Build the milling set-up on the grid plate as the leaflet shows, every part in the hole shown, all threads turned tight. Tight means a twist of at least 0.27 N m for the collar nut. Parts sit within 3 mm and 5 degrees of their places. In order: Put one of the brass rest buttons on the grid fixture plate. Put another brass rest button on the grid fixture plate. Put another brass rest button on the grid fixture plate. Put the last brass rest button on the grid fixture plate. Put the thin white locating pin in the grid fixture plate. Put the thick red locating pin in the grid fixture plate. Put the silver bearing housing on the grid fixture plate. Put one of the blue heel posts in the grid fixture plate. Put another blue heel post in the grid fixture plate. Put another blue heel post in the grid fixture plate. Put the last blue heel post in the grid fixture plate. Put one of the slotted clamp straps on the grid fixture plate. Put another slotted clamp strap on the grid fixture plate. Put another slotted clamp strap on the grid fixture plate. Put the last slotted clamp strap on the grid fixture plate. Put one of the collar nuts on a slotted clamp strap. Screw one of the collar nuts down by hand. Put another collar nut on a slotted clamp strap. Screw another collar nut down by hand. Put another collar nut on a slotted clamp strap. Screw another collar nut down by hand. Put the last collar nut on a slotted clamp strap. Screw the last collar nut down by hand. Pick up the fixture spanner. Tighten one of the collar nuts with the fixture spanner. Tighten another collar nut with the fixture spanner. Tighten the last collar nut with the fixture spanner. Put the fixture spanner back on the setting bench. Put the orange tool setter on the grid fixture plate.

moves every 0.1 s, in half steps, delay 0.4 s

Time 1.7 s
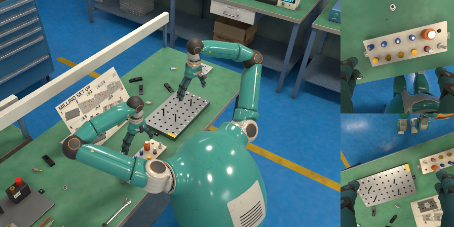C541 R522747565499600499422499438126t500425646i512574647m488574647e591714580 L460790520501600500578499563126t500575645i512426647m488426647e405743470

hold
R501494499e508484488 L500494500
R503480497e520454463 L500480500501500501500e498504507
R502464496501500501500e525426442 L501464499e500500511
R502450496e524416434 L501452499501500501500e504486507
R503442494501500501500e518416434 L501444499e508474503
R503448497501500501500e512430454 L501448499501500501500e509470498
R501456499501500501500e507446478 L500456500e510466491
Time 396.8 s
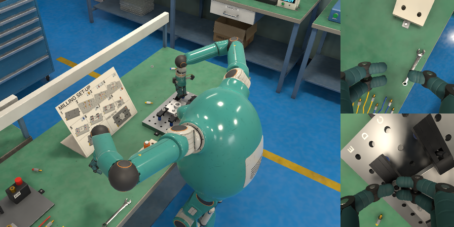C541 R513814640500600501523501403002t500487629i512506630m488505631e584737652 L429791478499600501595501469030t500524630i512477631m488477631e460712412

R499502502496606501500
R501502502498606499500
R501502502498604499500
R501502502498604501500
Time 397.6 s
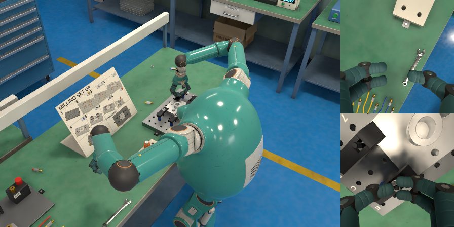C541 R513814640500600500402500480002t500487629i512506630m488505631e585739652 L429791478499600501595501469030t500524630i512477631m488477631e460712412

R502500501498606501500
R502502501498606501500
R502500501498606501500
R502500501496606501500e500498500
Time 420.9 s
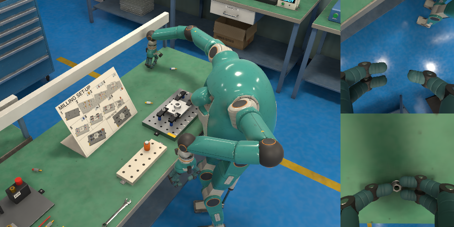C541 R470831741500600500448500415008t500485630i512511631m488511631e530748706 L511791467499600500593501538030t500524630i512477631m488477631e577712436

Rt500502498i500498498m500498498
hold
Rt500503498i500497498m500497498
Rt500503499
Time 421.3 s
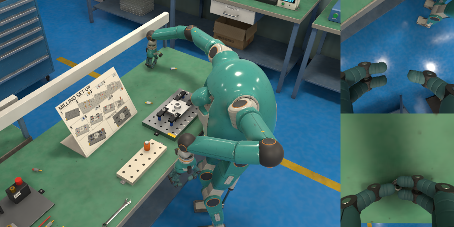C541 R470831741500600500448500415002t500488630i512507632m488507632e530748706 L511791467499600500593501538030t500524630i512477631m488477631e577712436

hold
hold
R501504502
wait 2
R500500500
R502486499
R503466498
R517442486
R534432472
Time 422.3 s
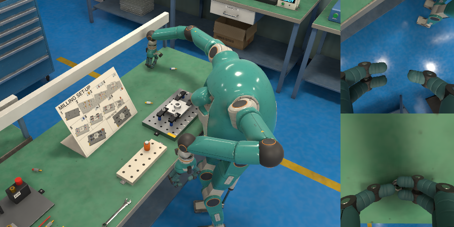C541 R470831741500600500448500415002t500488629i512507631m488508631e530748706 L511791467499600500593501538030t500524630i512477631m488477631e577712436

R553436457
R569448445
R576456438
R577458435
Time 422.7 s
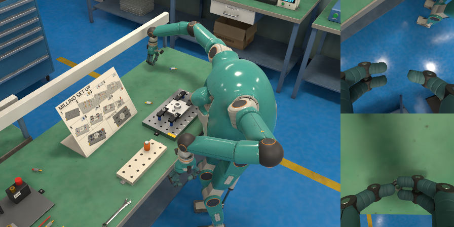C541 R472822739500600500448500415002t500488629i512507631m488508631e535742708 L510791467499600500593501538030t500524630i512477631m488477631e577712436

R577458435
R578460436
R579460438e545410456
R579460438
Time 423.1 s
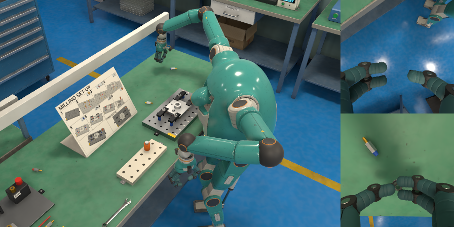C541 R487811727500600501448501415002t500488629i512507631m488507631e549720709 L511791467499600500593501538030t500524630i512477631m488477631e577712436

R578458436
R575462439
R562466449
R548474461
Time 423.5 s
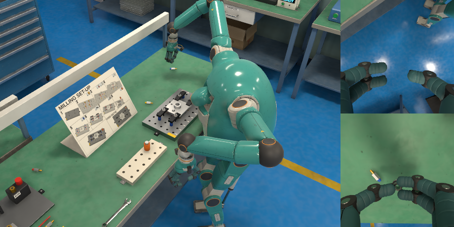C541 R505802713500600501448501415002t500488629i512507631m488507631e559697700 L510791467499600500593501538030t500524630i512477631m488477631e577712436

R526488478
R507498493
R500500500
hold
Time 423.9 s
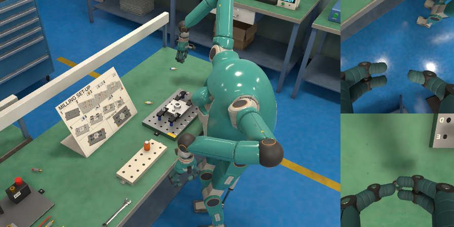C541 R520793701500600501448501415002t500488629i512507631m488507631e570682688 L511791467499600500593501538030t500524630i512477631m488477631e577712436

hold
hold
R498498501
R497496499
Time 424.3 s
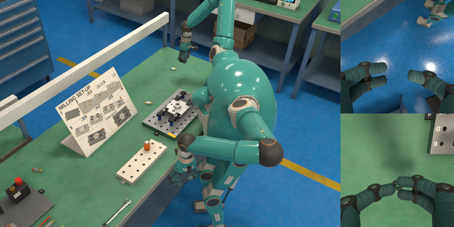C541 R522792699500600500448500415002t500488629i512507631m488507631e572680685 L510791467499600500593501538030t500524630i512477631m488477631e577712436

hold
hold
hold
B499500498
B497500491
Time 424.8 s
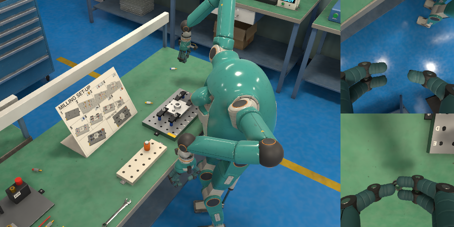C541 R522792699500600500448500415002t500488629i512507631m488507631e572680685 L511791467499600500593501538030t500524630i512477631m488477631e577712436

Rt500502500i500496498m500496498 B493500479
B488499467
B484499456
Rt500504498i500497499 B480499447
B477500438
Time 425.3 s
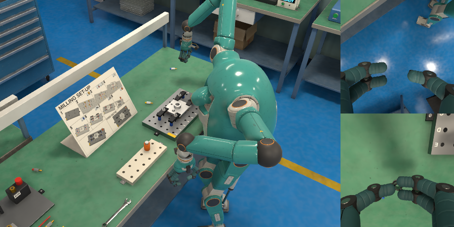C541 R525792700501600500446500416002t500488629i512507631m488507631e574680685 L509791468499600500593501536030t500524630i512477631m488477631e576712436

B475500432
B474500428
B473500426
B473500425
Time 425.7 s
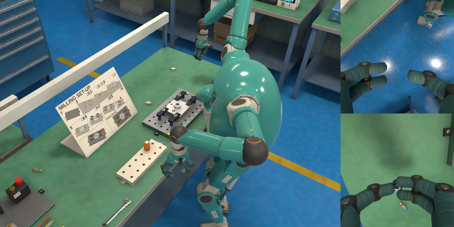C541 R552792706500600500434500424002t500487631i512506630m488506630e596680685 L502791479499600500598501522030t500524630i512477631m488477631e565712437

B474500427
B475500431
B477500437
B480500445
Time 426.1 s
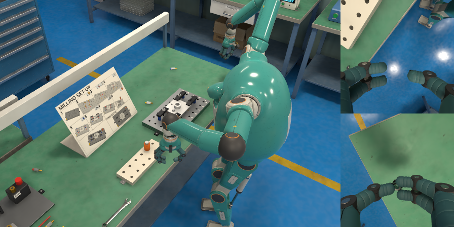C541 R594792708500600500419500441002t500488631i512506630m488506630e631680677 L495791497499600500600501500030t500524630i512477631m488477631e547712442

B483500454
B487499464
B492499475
B496500488
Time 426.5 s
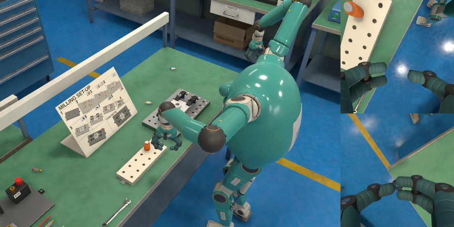C541 R632792700500600500409500459002t500488631i512506630m488506630e664680663 L492791515499600501598501479030t500524630i512477631m488477631e531712451

hold
hold
hold
hold
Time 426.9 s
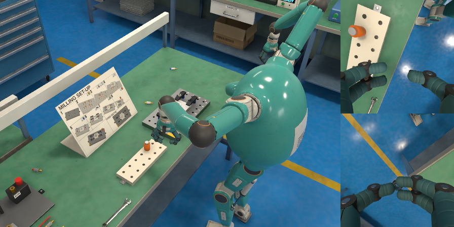C541 R650792694500600500405500468002t500488631i512506630m488506630e680680652 L492791524499600501595501469030t500524630i512477631m488477631e523712458

R497498497500496500500
R475496486501480502500e516508494
R452498473501462502500e520514502
R434502464502448501500
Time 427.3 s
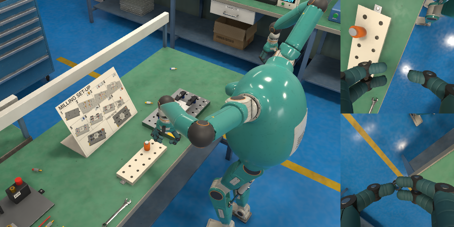C541 R649792694500600500405500468002t500488631i512506630m488506630e680680652 L492791524499600501595501469030t500524630i512477631m488477631e523712458

R423506458502438499500
R417508455500434500500
R417506455500434500500
R418506453500434500500
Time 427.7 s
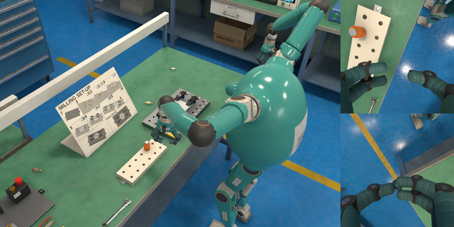C541 R642791690499600501414499450002t500488631i512506630m488506630e682682652 L492791524499600501595501469030t500524630i512477631m488477631e523712458

R418508453500434500500
R419508455500436500500
R423508456500438500500
R428508460500442500500
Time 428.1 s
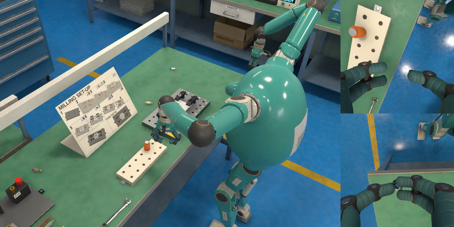C541 R624793680500600501449501414002t500488631i512506631m488506630e681687660 L492791524499600501595501469030t500524630i512477631m488477631e523712458

R430506463500444500500e446650582 Le500500500
R428506460502444501500e416638567
R421506456502438501500e393620552
R420508453501434498500e379600535
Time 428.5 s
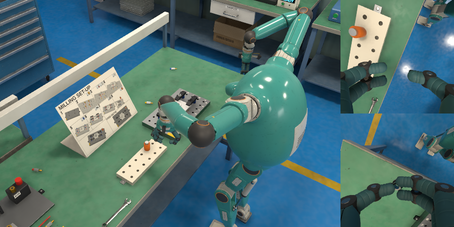C541 R607795671499600500496500400002t500488631i512506631m488506630e678707679 L492791524499600501595501469030t500524630i512477631m488477631e523712458

R418506453502434499500
R418510453501434498500
R417508455500434500500
R418508453502434501500e390520490
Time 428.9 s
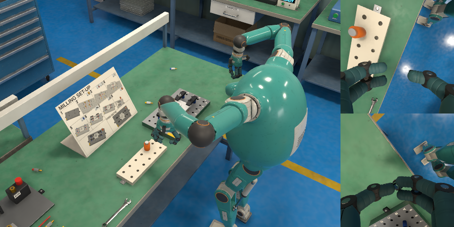C541 R590796662499600501541501409002t500488631i512506631m488506630e661738694 L492791524499600501595501469030t500524630i512477631m488477631e523712458

R418506453502434501500e396498486
R417506455501434502500e402498479
R419508455500434500500
R419508455500434500500
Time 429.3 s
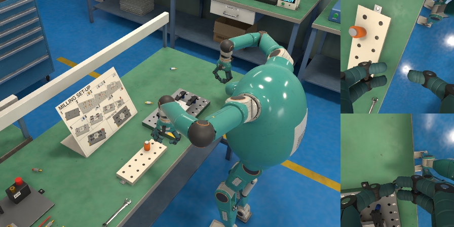C541 R572798652500600501580500440002t500488631i512506631m488506630e633752697 L492791524499600501595501469030t500524630i512477631m488477631e523712458

R419506455501434502500
R419508455501434502500
R417512455502434501500
R426522459500440500500
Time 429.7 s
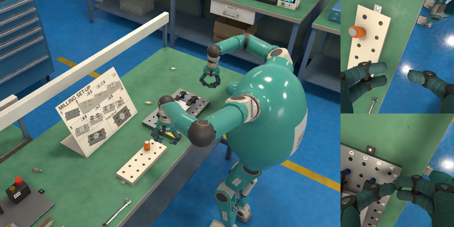C541 R554799641500600501599500488002t500488631i512506631m488506630e610753692 L492791524499600501595501469030t500524630i512477631m488477631e523712458

R446534471499456502500
R469532485501474502500
R487516494501488502500
hold
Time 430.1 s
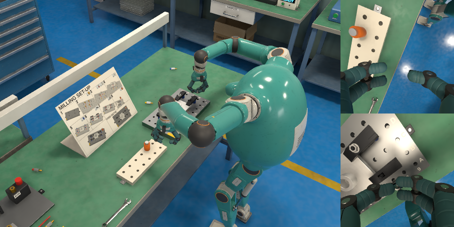C541 R535802631500600501593500537002t500488631i512506631m488506630e592753682 L492791524499600501595501469030t500524630i512477631m488477631e523712458

hold
hold
hold
R500502500
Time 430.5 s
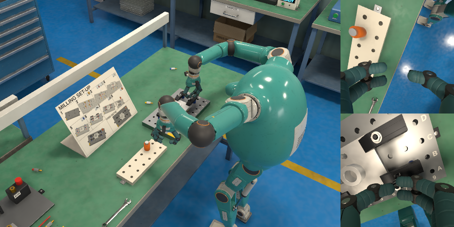C541 R529807628499600502585500553002t500488631i512506631m488506630e585755677 L492791524499600501595501469030t500524630i512477631m488477631e523712458

R501506498
R501506498
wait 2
R500502500
R499504502
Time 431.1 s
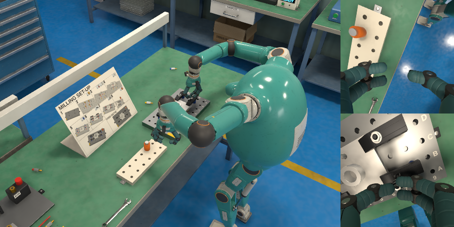C541 R529808628499600501585500553002t500488631i512506631m488506630e585755677 L492791524499600501595501469030t500524630i512477631m488477631e523712458

R499508504
R499510504
R499508502
R500504500
R500504500
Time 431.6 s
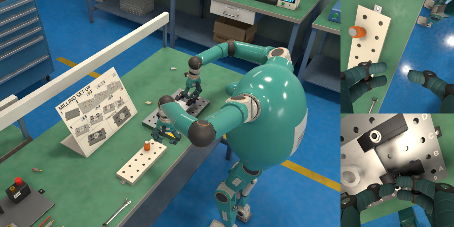C541 R529808628499600501585500553002t500488631i512506631m488506630e586756677 L492791524499600501595501469030t500524630i512477631m488477631e523712458

R500506500
R500506500
R500508500
R502508501
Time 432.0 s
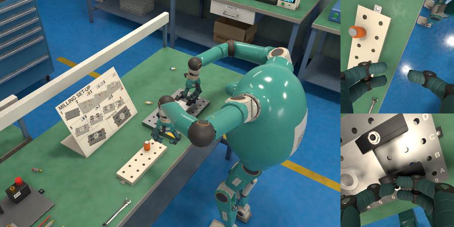C541 R529810629499600501585500553002t500488631i512506631m488506630e586756677 L492791524499600501595501469030t500524630i512477631m488477631e523712458

R502506501
R502504501
R500504500
hold
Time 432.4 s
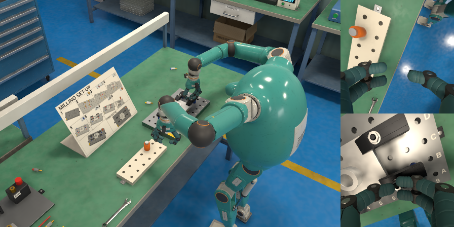C541 R529811628499600501585500553002t500488631i512506631m488506630e586757677 L492791524499600501595501469030t500524630i512477631m488477631e523712458

hold
hold
R502504501498544499500t500504497i500497497
R502504501498586499500t500506496i500495497m500495498
R502504501498600499500t500507496i500495497
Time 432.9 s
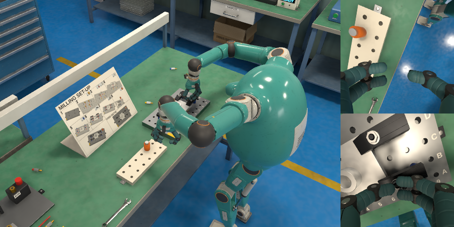C541 R529812629499600501585501553002t500488630i512506631m488506630e586757677 L492791524499600501595501469030t500524630i512477631m488477631e523712458

R500502500498602501500
R500502500498602501500
R500502500498600499500
R500502500498602499500e501510496
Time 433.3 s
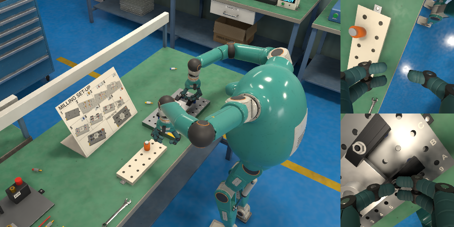C541 R529812629499600501599501514002t500487630i512506631m488506630e586759676 L492791524499600501595501469030t500524630i512477631m488477631e523712458

R502504501498602499500e500500500
R502504501498602501500
R502504501498602501500e501512496
R502504499498602499500e500498500
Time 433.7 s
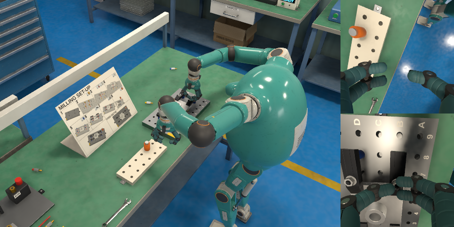C541 R529812629499600501581501442002t500488630i512506631m488506630e587763675 L492791524499600501595501469030t500524630i512477631m488477631e523712458

R502504499498602499500
R502504499498602499500e501508498
R502504499498602501500e501496502
R502504499498600501500
